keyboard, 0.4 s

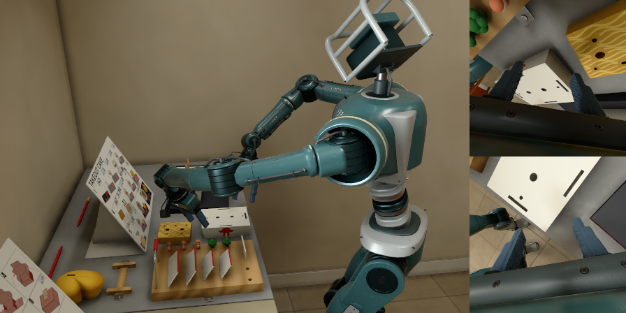R 15 759 1438, -15 89 -43, -80 15 58, 68. L -140 763 1287, 40 89 22, -70 14 71, 68. Base. Camera 836, -1 38 92, 100 2 0

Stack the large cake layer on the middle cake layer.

R> f9 s2 L> d3 f6 w1 q1 l1
